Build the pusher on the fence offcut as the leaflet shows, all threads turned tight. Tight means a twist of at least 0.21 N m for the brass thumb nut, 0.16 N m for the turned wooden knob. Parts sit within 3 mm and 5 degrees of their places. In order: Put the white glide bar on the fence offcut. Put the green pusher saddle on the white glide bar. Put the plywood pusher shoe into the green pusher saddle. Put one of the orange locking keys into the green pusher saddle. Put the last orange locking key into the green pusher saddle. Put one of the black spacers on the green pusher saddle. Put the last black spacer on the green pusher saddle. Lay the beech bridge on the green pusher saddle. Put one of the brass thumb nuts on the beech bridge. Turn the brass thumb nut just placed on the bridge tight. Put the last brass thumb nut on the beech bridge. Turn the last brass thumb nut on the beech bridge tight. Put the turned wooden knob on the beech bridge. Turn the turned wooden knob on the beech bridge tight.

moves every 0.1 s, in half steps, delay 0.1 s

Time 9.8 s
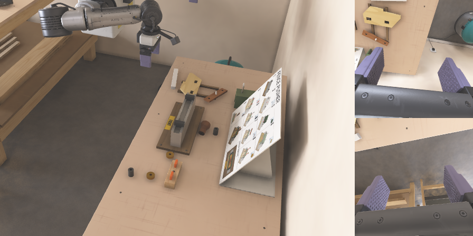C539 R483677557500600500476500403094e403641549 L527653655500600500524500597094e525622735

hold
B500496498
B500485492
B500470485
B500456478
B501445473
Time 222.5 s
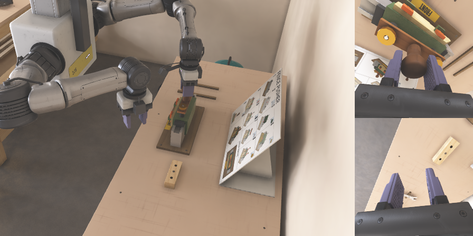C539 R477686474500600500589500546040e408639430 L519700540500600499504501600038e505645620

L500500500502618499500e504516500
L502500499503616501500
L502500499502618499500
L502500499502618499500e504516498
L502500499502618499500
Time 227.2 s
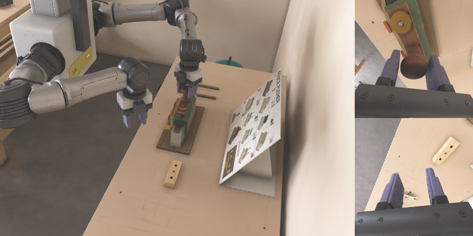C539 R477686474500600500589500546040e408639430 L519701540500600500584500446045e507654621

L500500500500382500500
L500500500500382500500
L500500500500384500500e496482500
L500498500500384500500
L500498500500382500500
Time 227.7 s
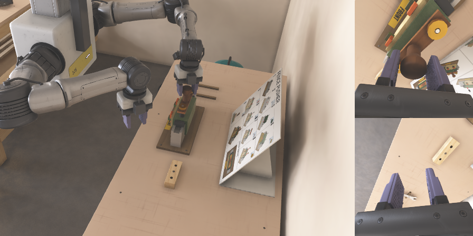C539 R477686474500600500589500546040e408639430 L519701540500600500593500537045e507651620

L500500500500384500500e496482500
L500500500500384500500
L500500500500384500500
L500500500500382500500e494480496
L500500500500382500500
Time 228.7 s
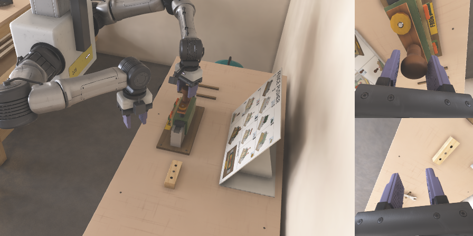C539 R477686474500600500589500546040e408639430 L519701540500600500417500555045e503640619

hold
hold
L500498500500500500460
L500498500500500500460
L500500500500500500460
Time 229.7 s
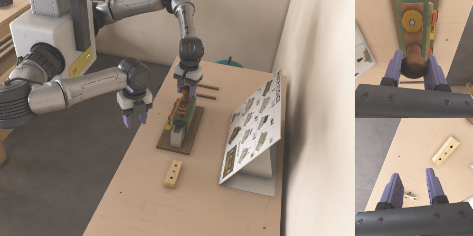C539 R477686474500600500589500546040e408639430 L519700540500600500411500545038e503640619

L500502500500602500500
L500502500500614500500e509524505
L500502500500618500500
L500502500500618500500
L500502500500618500500e507522501
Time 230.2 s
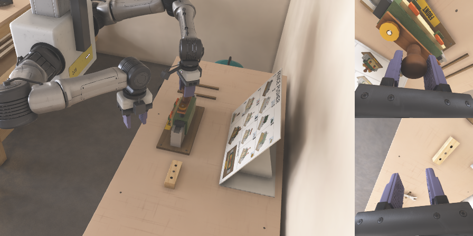C539 R477686474500600500589500546040e408639430 L519700540500600500483500599038e505645620

L500502500500616500500
L500502500500616500500e504516500
L500502500502618499500
L500502500502618499500
L502502499500616500500e504514498
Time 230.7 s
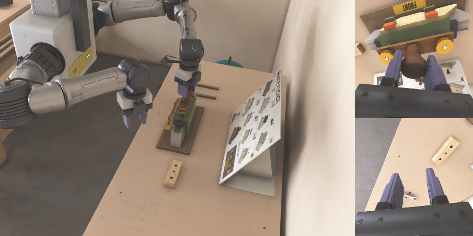C539 R477686474500600500589500546040e408639430 L519700540500600500577500564038e507650621

L500502500500616500500
L500502500500618500500
L500502500500618500500e503514501
L500502500500618500500
L500502500500616500500
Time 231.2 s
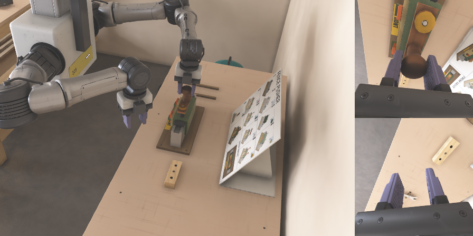C539 R477686474500600500589500546040e408639430 L519701540500600500594500465038e507654621

L500502500500616500500e503514501
L500502500500618500500
L500502500500618500500
L500502500500616500500e501506497
L500502500500618500500
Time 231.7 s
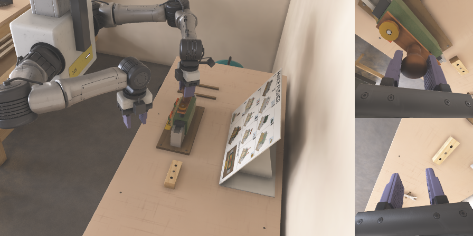C539 R477686474500600500589500546040e408639430 L519701540500600500518500402038e508657621

L500502500500618500500
L500502500500616500500
L500502500500616500500e501506502
L500502500500618500500
L500502500500592500500
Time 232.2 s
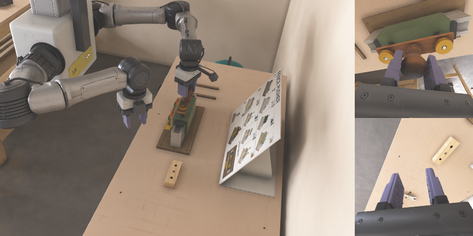C539 R477686474500600500589500546040e408639430 L519701540500600500424500435038e508659621

L500502500500548500500
hold
hold
hold
L500502500500500500510
L500502500500500500508
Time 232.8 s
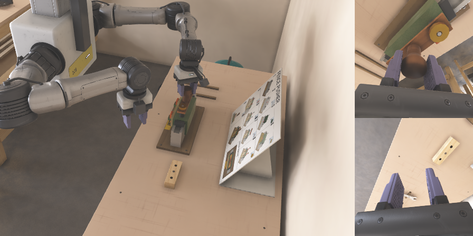C539 R477686474500600500589500546040e408639430 L519701540500600500407500463038e508660621

hold
hold
L500498500500474500500
L500498500500430500500e499492503
L500498500500396500500
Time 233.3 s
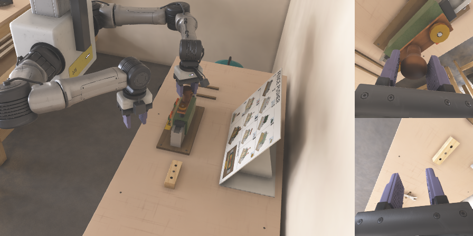C539 R477686474500600500589500546040e408639430 L519701540500600500410500457046e508660621

L502500499500384500500e498488501
L500500500500384500500
L500500500500384500500
L500500500500384500500e498488501
L500500500500382500500
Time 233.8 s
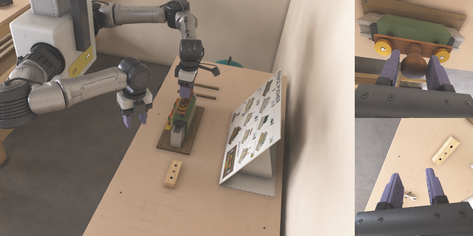C539 R477686474500600500589500546040e408639430 L519701540500600500486500401046e508658621

L500498500500382500500
L500500500500384500500e498488496
L500500500500384500500
L500500500500382500500e497484499
L500500500500382500500
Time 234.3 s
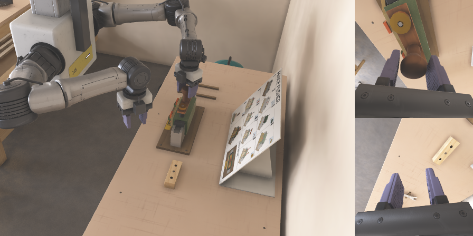C539 R477686474500600500589500546040e408639430 L519701540500600500578500438046e508655621

L500500500500384500500
L500502500500384500500e497484497
L500500500500384500500
L500498500500382500500
L500500500500382500500e497484497
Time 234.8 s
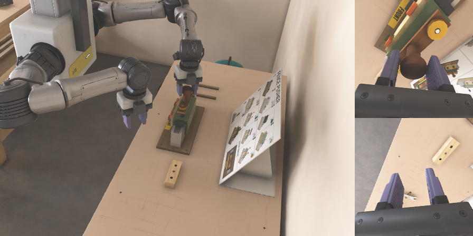C539 R477686474500600500589500546040e408639430 L519701540500600500589500546046e507650620

L500500500500382500500
L500500500500384500500e494478501
L500500500500384500500
L500500500500384500500
L500500500500384500500e494480496
